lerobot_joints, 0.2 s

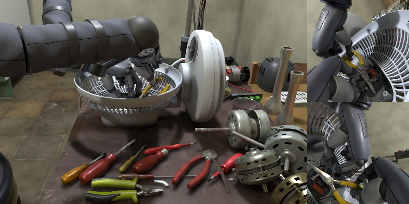R joints 73 7 -71 43 113 -57 -101, 688 55 96, 42 30 -86, -34 93 15, 0, tips 16 37 124, 16 57 125, 7 45 63, -10 43 56, -22 42 51. L joints 91 18 -123 97 -161 68 -67, 627 51 50, 39 5 -92, -92 1 -39, 0, tips 14 -40 122, 23 -48 125, 6 -57 125, -10 -41 60, -22 -40 54. Torso joints 350. Camera 666 -646 396, 3 89 -45, 100 -2 2
{"right_j1.pos": 73.0, "right_j2.pos": 7.3, "right_j3.pos": -71.2, "right_j4.pos": 42.6, "right_j5.pos": 112.7, "right_j6.pos": -56.6, "right_j7.pos": -100.6, "right_grip.pos": 0, "right_thumb_x.pos": 15.9, "right_thumb_y.pos": 36.7, "right_thumb_z.pos": 124.3, "right_index_x.pos": 15.9, "right_index_y.pos": 57.2, "right_index_z.pos": 125.4, "right_middle_x.pos": 6.8, "right_middle_y.pos": 44.7, "right_middle_z.pos": 62.7, "right_ring_x.pos": -10.4, "right_ring_y.pos": 43.4, "right_ring_z.pos": 56.0, "right_little_x.pos": -22.0, "right_little_y.pos": 42.1, "right_little_z.pos": 51.1, "left_j1.pos": 90.9, "left_j2.pos": 18.1, "left_j3.pos": -122.7, "left_j4.pos": 97.0, "left_j5.pos": -160.8, "left_j6.pos": 68.2, "left_j7.pos": -67.5, "left_grip.pos": 0, "left_thumb_x.pos": 13.9, "left_thumb_y.pos": -39.6, "left_thumb_z.pos": 122.5, "left_index_x.pos": 22.7, "left_index_y.pos": -47.9, "left_index_z.pos": 124.6, "left_middle_x.pos": 6.1, "left_middle_y.pos": -57.2, "left_middle_z.pos": 125.0, "left_ring_x.pos": -9.5, "left_ring_y.pos": -40.9, "left_ring_z.pos": 60.4, "left_little_x.pos": -21.5, "left_little_y.pos": -40.3, "left_little_z.pos": 54.3, "t1.pos": 349.7}

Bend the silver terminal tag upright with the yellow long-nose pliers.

{"right_j1.pos": 73.3, "right_j2.pos": 6.8, "right_j3.pos": -71.1, "right_j4.pos": 41.5, "right_j5.pos": 112.6, "right_j6.pos": -56.7, "right_j7.pos": -101.4, "right_grip.pos": 0, "right_thumb_x.pos": 18.2, "right_thumb_y.pos": 54.8, "right_thumb_z.pos": 117.6, "right_index_x.pos": 18.7, "right_index_y.pos": 40.9, "right_index_z.pos": 119.2, "right_middle_x.pos": 6.7, "right_middle_y.pos": 44.9, "right_middle_z.pos": 63.1, "right_ring_x.pos": -10.5, "right_ring_y.pos": 43.6, "right_ring_z.pos": 55.6, "right_little_x.pos": -21.6, "right_little_y.pos": 42.1, "right_little_z.pos": 51.1, "left_j1.pos": 89.8, "left_j2.pos": 17.8, "left_j3.pos": -123.2, "left_j4.pos": 95.8, "left_j5.pos": -160.6, "left_j6.pos": 67.1, "left_j7.pos": -67.5, "left_grip.pos": 0, "left_thumb_x.pos": 16.0, "left_thumb_y.pos": -41.5, "left_thumb_z.pos": 122.3, "left_index_x.pos": 22.3, "left_index_y.pos": -46.2, "left_index_z.pos": 123.9, "left_middle_x.pos": 5.7, "left_middle_y.pos": -50.9, "left_middle_z.pos": 123.7, "left_ring_x.pos": -9.6, "left_ring_y.pos": -41.0, "left_ring_z.pos": 60.3, "left_little_x.pos": -21.4, "left_little_y.pos": -40.3, "left_little_z.pos": 54.2, "t1.pos": 349.0}
